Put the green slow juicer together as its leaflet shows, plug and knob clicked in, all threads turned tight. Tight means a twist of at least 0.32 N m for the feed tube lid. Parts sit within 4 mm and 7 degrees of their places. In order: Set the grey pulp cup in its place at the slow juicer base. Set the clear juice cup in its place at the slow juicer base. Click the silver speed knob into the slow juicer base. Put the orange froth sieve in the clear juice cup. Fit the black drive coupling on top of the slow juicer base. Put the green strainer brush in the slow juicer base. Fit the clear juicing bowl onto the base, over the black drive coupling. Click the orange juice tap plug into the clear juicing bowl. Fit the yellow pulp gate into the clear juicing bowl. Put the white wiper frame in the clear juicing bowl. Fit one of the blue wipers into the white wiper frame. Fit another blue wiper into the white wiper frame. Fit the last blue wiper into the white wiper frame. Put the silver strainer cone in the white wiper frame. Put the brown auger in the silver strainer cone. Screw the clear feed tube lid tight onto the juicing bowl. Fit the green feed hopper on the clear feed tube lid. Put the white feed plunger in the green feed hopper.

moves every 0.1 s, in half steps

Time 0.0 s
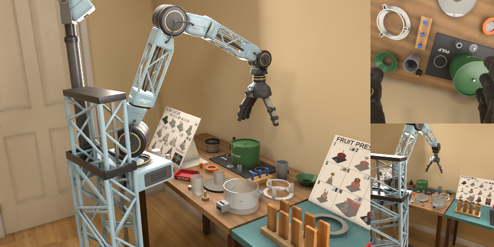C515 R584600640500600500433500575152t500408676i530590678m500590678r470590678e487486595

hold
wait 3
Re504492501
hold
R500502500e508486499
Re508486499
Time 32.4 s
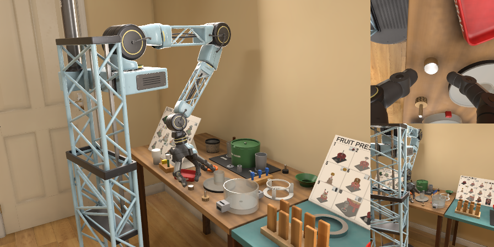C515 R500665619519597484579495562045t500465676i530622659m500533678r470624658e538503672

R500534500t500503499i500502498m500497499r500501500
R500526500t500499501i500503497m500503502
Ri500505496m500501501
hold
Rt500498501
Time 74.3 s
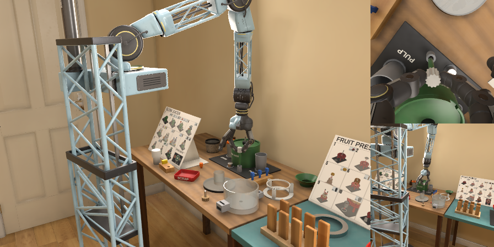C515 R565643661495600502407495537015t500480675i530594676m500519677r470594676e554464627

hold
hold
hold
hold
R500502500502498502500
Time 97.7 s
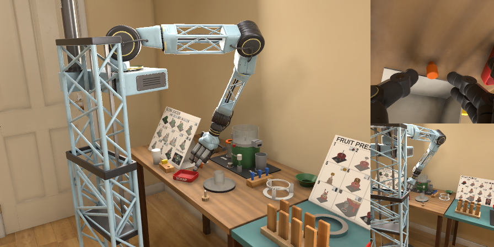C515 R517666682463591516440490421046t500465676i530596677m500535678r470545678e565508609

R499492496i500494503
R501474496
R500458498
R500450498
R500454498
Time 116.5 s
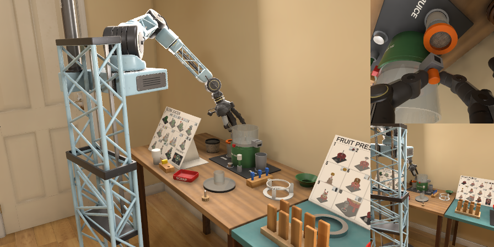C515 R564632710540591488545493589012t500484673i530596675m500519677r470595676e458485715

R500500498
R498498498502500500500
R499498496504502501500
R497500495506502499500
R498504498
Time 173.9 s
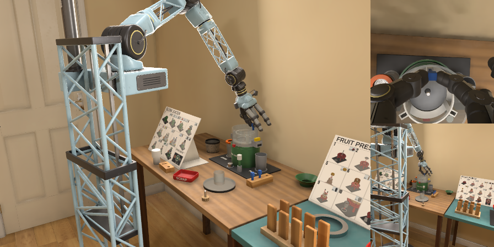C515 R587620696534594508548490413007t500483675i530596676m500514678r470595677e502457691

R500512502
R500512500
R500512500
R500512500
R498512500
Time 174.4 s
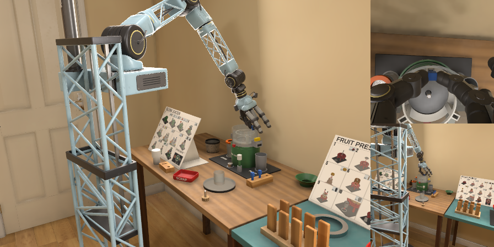C515 R587623696534594508548490413007t500483675i530596676m500514678r470595677e502460692

R500512500
R500508500
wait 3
Rt500510496m500482492
Rt500502499m500497499
Rt500499500m500501500
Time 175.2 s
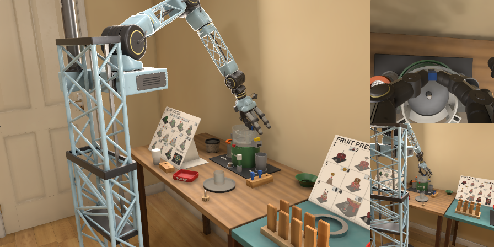C515 R587624696534594508548490413009t500483675i530596676m500515678r470595677e502462693

hold
Rt500499500
Rt500499500m500500499
Rt500495500m500503500
Rt500495500
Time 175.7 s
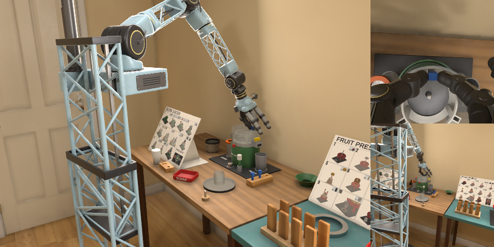C515 R587624696534594508548490413014t500481675i530596676m500518678r470595677e502462693

Rt500494500m500503500
Rm500501500
hold
Rt500497501
R498498500t500497501
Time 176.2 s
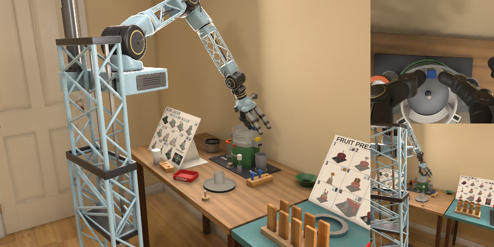C515 R587624696534594508548490413019t500478675i530596676m500520678r470595677e502462693

R496490499
R492480497
R489470492t500501500i500510495m500501500r500510495
R488468490i500517490r500517491
Ri500521487r500519489
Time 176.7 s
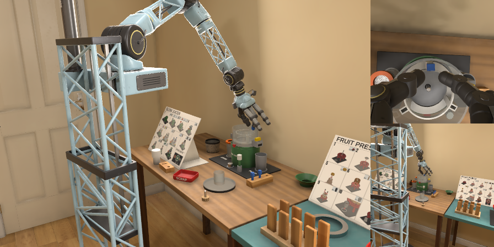C515 R585619694534594508548490413021t500477675i530606671m500520678r470606671e500457692

Rt500501501i500519487r500516489
Ri500513490r500513490
R500500500i500508493r500511491
R498498498t500499500m500501500
R499490486500500502500t500497500m500503500
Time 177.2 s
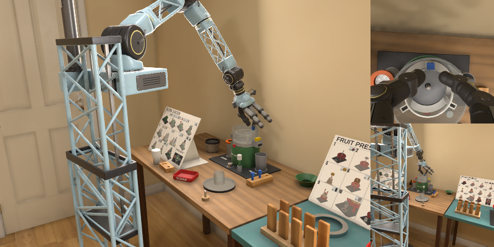C515 R585618694534594508548490413021t500477676i530623658m500521678r470623658e500456691

R500480467497500506500i500502499e510476481
R503470438494500511500r500501499e505478485
R502466409490500519500e501486492
R501478384487500528500e508510501
R501496372482502533500
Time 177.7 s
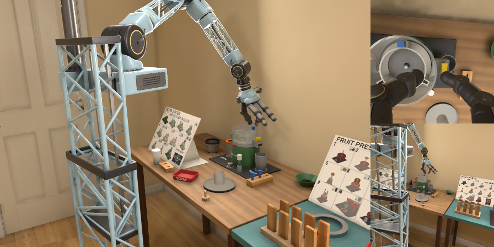C515 R584612674520598501550491414026t500474676i530625657m500523678r470624657e502452688

R504528369481502537500
R502554376481502537500
R503576385481502535500
R501588394482500531500e569618492
R500592400485500528500e568614482
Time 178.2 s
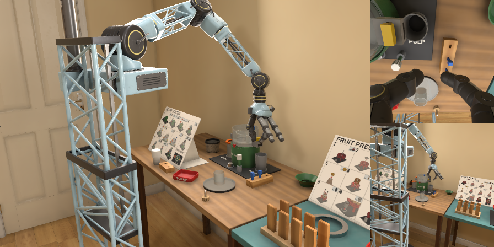C515 R584628645491599486551492414026t500474676i530625657m500524678r470624657e517473687

R500590402487500524500e566610473
R500580411490502519500e559594468
R500570425494500513500e546576470
R498556455497500508500e530558479
R500544480
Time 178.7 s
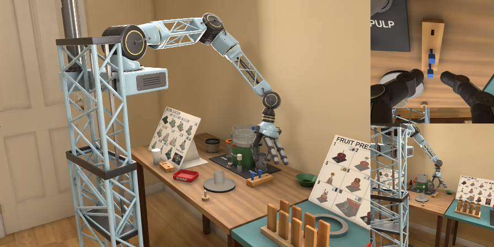C515 R584646627478595479552494415026t500474676i530625657m500524678r470624657e530495680

R501528496
hold
hold
hold
hold
R500512500
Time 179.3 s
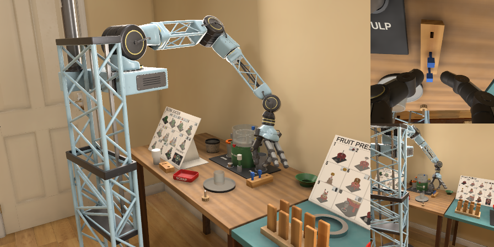C515 R584648627478595479552493415026t500474676i530625657m500524678r470624657e531498679

R500526500500500498500
R498536500
R500538502
R498532500
R500524500
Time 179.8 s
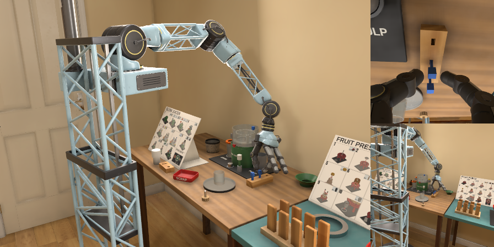C515 R584656627478595479552493415026t500474676i530625657m500524678r470624657e532504678

R500512498
hold
R500500500
hold
R500500500
Rt500504500m500496500
Rt500506500m500495500
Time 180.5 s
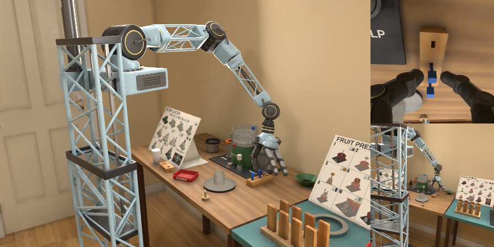C515 R584658627479596479552493415025t500474676i530625657m500523678r470624657e533505678

Rm500495500
Rt500505500m500495500
Rt500505500m500495500
Rt500505500m500495500
Rt500505500m500495500
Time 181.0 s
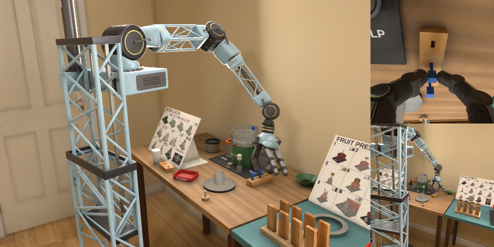C515 R584658627479596479552493415012t500482676i530625657m500516679r470624657e533505678

Rt500504498i500499501m500493497r500499501
Rt500510495i500495504m500482492r500494505
Rt500517492i500493506m500473486r500493506
Rt500518491i500493506m500472485r500492506
Rt500518492i500492506m500472486r500492506
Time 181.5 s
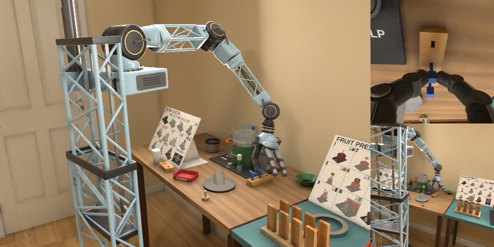C515 R584658627479596479552493415008t500483675i530619662m500514678r470618662e533505678

Ri500492506r500492506
Ri500492506r500492505
Ri500492505r500492505
Ri500492505r500492505
Rr500492505
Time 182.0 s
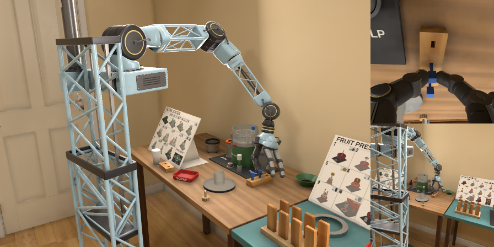C515 R584658627479596479552493415008t500484675i530607670m500514677r470607670e533505678

Ri500493504r500492505
R500490500i500494503r500492504
R500474500
R500458500i500496502r500496502
R500450500i500496502r500497501e490466508
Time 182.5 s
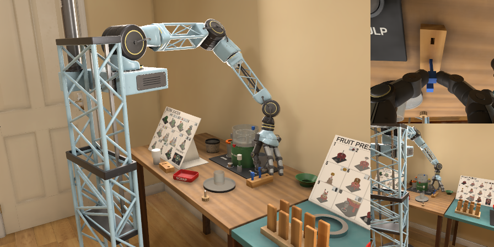C515 R584654627479596480552493415008t500484675i530599674m500514677r470597675e532501678

R497442514500496500500e478462520
R495432538500486502500e461452534
R490416565500472502500
R487410581498456502500
R487404591498446502500
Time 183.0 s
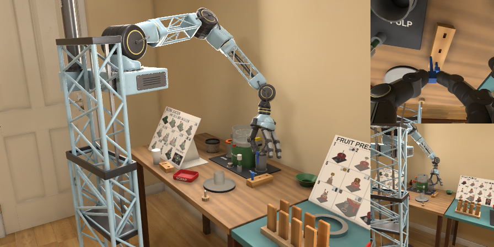C515 R583635637483596476566493425008t500484675i530596676m500514677r470594676e521486687

R485404593497438504500
R485404591495434503500
R486406589496434501500e405430540
R485410591496436501500e407432532
R486418589498440502500e416440523
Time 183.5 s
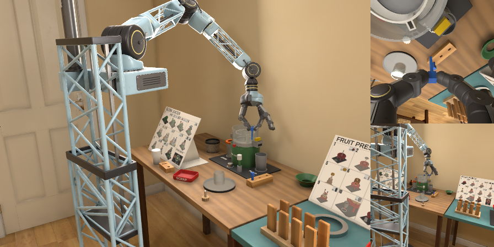C515 R579612660497595468595493471008t500484675i530596676m500514677r470594676e499467697

R487436583498448502500
R489456573498460502500
R492490557498472502500
R495528538498484500500
R499550518500492500500
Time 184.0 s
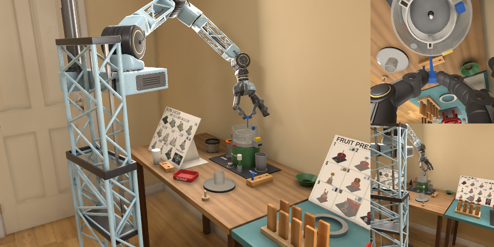C515 R577604676507594467600493503008t500484675i530596676m500514677r470594676e487461701

R499548506500498500500
R502530500
hold
R500504500
hold
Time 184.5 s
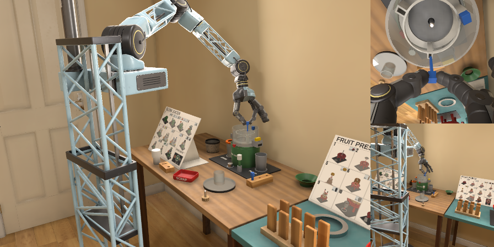C515 R577611677508594467600493504008t500484675i530596676m500514677r470594676e489466702

hold
hold
R498502498502498498500
R498508498502496498500
R498510498
R500512500
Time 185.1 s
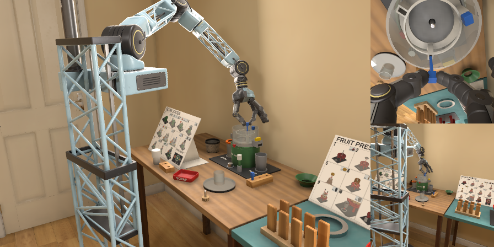C515 R577613677509594468600493506008t500484675i530596676m500514677r470594676e489466701

R500512500
R500512500
R500510498
R500510500
R500512500
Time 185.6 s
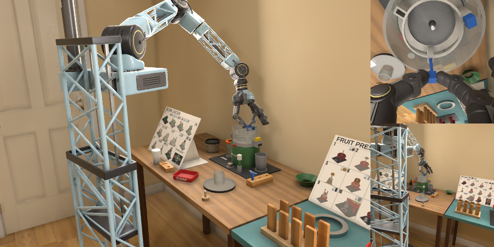C515 R577615677509594468600493506008t500484675i530596676m500514677r470594676e490468702

R500512500
R500512498
R500512498
R498512500
R498512500502500498500
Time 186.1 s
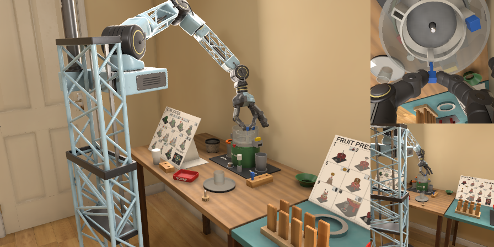C515 R577619677509594468600493506008t500484675i530596676m500514677r470594676e491470702

R500512500
R500496498500500500500
hold
hold
hold
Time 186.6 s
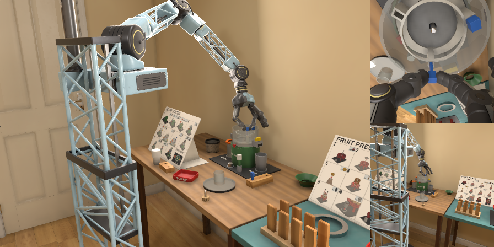C515 R576618677509594468600492506008t500484675i530596676m500514677r470594676e491469702

hold
hold
hold
R500498500
R502498502
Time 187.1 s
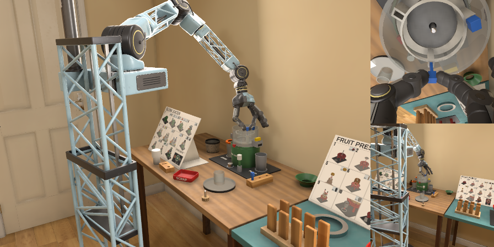C515 R577618677509594468600492506008t500484675i530596676m500514678r470594676e491469702

R501498504500500498500
R501502504
R499506504500500498500
R500510500
R500512500
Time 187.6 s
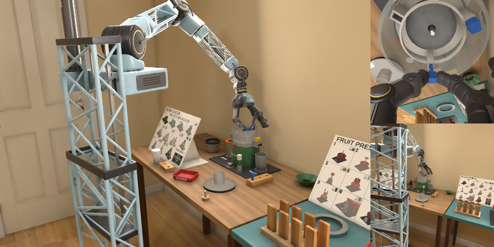C515 R577620678510594468599491506008t500484675i530596676m500514678r470594676e490470702

R500512500
R500512500
R500512500
R500512500
R500512502
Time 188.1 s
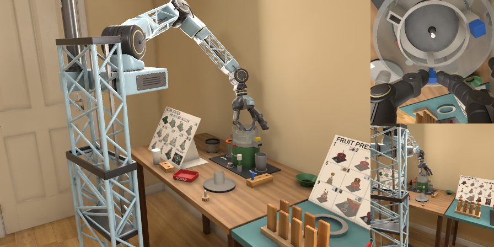C515 R577623678510594469599491506008t500484675i530596676m500514678r470594676e491472702

R500514502
R500512502
hold
R500500500
hold
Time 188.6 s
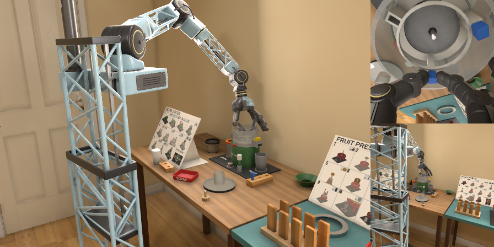C515 R577624677510594469599491506008t500484675i530596676m500514677r470594676e492474703

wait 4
R500500502t500515494i500499500m500476489
Rt500506498m500489496
Rt500499500i500501500m500500501
R502502502i500501500m500501500
Rt500499500
Rm500500499
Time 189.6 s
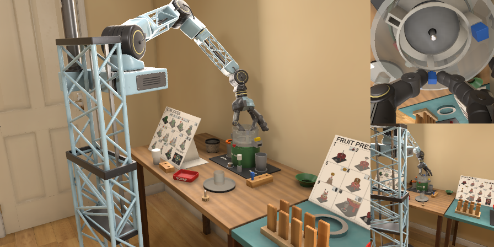C515 R577624678510594469599491506012t500482676i530597676m500517678r470594676e492474703

R500500500t500498499m500502499
Rt500496499m500504499
hold
Rt500497500i500506497r500507497
hold
Ri500506497m500500501
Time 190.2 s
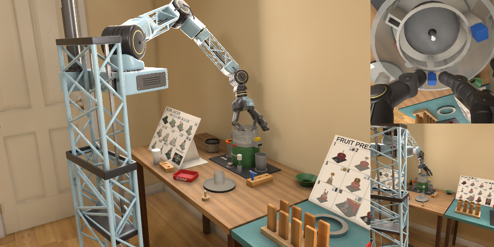C515 R577624678510594469599491506019t500479675i530600674m500520677r470599674e492474703

hold
R500494502t500498501
R499484506
R500474512t500499501i500503498r500504498
R499466514i500512492r500513492
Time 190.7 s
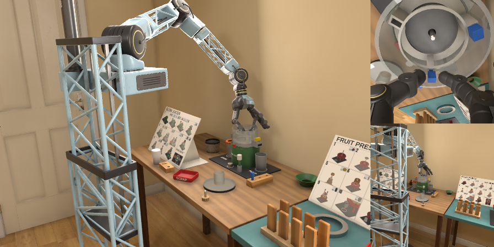C515 R577621679510594469599491506020t500477675i530603673m500520678r470601673e491472703

R500474510i500514491r500516490
Ri500515490m500501500r500516489
R500498500i500511491r500512491
Rr500508493
Ri500505496
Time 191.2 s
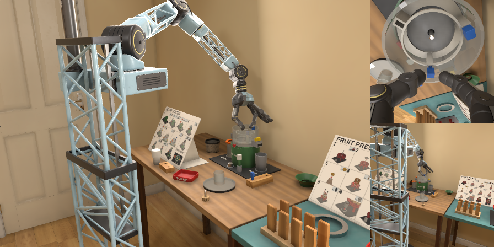C515 R577618681510594469599491506021t500477676i530619662m500521678r470622660e489470702

R499494494500502500500t500497500i500503497m500502500r500503497
R500480480500506500500i500506495
R500476455500516500500m500502500
R499492418500534500500
R497520392502552500500i500503497
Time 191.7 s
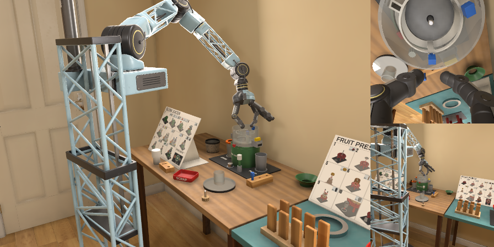C515 R576615672507594468599491494025t500475676i530623658m500523678r470624657e492467700

R498548380502566502500e576538473
R498566378504574503500e587556469
R498576378502576500500e595564460
R498578380502574500500e601558447
R497576382502568500500e601556439
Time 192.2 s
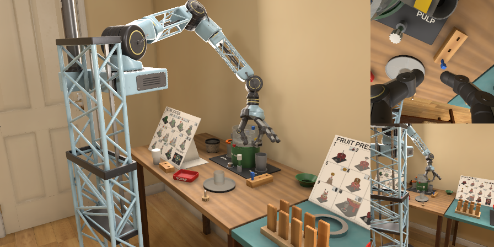C515 R575631642487595472578492438026t500474676i530624657m500523678r470624657e513479691

R496572389502558500500e590554439
R495564406502544498500e573548446
R497554430502530498500
R499544461
R501534486
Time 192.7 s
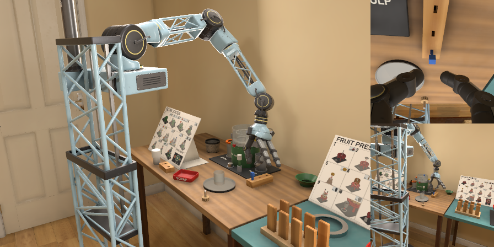C515 R574646622478595479552494415026t500474676i530624657m500523678r470624657e530491679

R498518498
hold
hold
hold
R500512500500502500500
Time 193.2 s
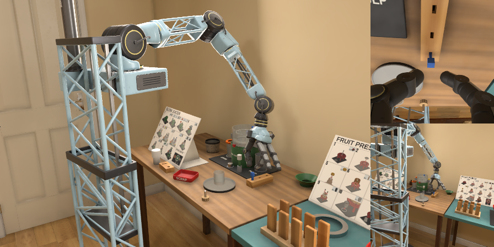C515 R574648621478595479552493415026t500474676i530624657m500523678r470624657e531492679

R500526500
R500536498
R500536500
R498532500
R498526500
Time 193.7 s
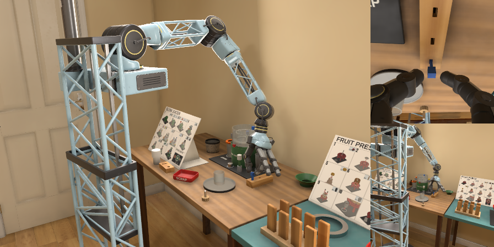C515 R574656621478595479551493414026t500474676i530624657m500523678r470624657e533499677

R502514500
hold
hold
hold
Rt500503500m500496500
Rt500505500m500495500
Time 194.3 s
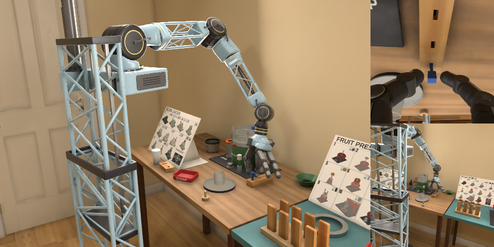C515 R574658621478595480551493414025t500475676i530624657m500523678r470624657e533500677

Rm500495500
Rt500505500m500495500
Rt500505500m500495500
Rt500505500m500495500
Rt500505500m500494500
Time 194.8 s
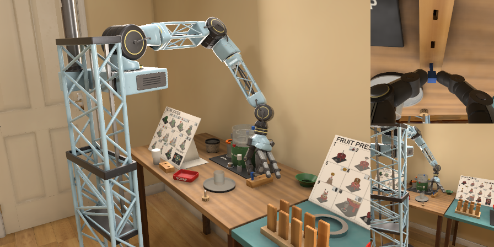C515 R574658621478595480551493414012t500481676i530624657m500516679r470624657e533500677

Rt500503499m500494498r500499501
Rt500509496i500494505m500483492r500495505
Rt500516492i500493506m500473486r500493506
Rt500518491i500493506m500472485r500493506
Rt500519492i500492506m500472486r500492506
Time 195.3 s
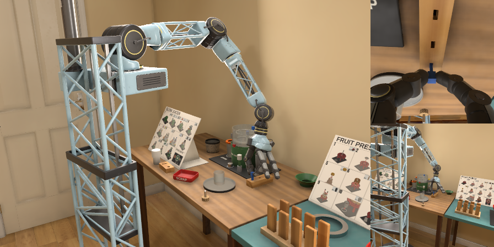C515 R574658621478595480551493414008t500483675i530619662m500514678r470619662e533500677

Ri500492506r500492506
Ri500492506r500492506
Ri500492505r500492505
Ri500492505r500492505
Ri500492505r500493504
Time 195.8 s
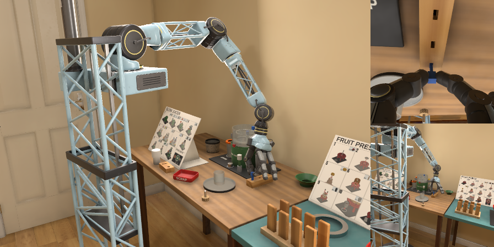C515 R574658621478595480551493414008t500483675i530607670m500514678r470607670e533500677

Ri500492505r500493504
R500490500
R500474500i500497502r500495503
R500458500e488470510
R500448502
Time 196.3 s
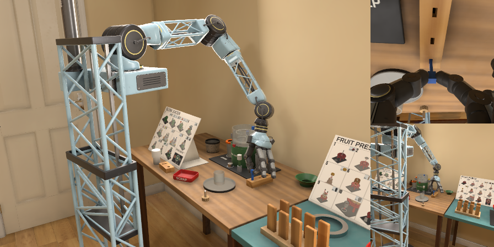C515 R574654621478595480551493414008t500483675i530600675m500514678r470599675e532496678

R497440516500504500500i500501499r500499500
R497428540500510502500
R494418568498518502500
R490410586498526502500i500499500r500498501
R489406596500534502500i500497501r500497501e440444540
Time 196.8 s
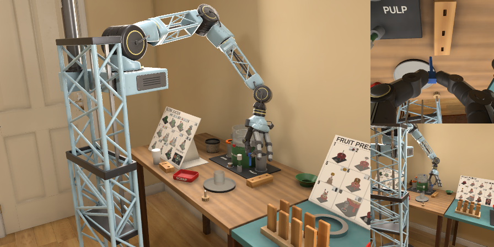C515 R573635633476595482541493409008t500483675i530600674m500514678r470598675e523483684

R489404596499540504500
R491404596499542504500i500496501
R491404596499544504500
R491404596501546504500
R491406596501548504500e455448512
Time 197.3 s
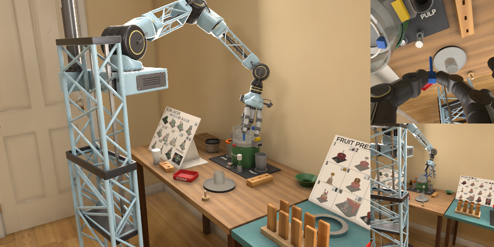C515 R570611657470595491506493400008t500483675i530595676m500514678r470595676e510468690

R489418604502550502500e455458514
R487438616502554502500e456470516
R486470621501552504500e467490516
R486504623501548504500e474512520
R489536606502536502500e486530520
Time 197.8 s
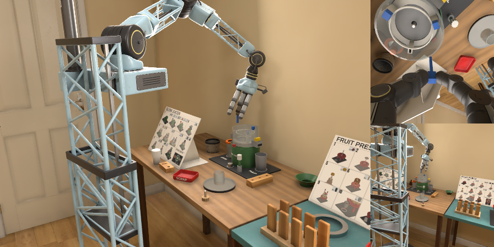C515 R567599685467594505464493407008t500483675i530595676m500514678r470595676e500462695

R491556574502522500500e499540516
R495560536502510500500e510542510
R500552512e511536506
R502534502
hold
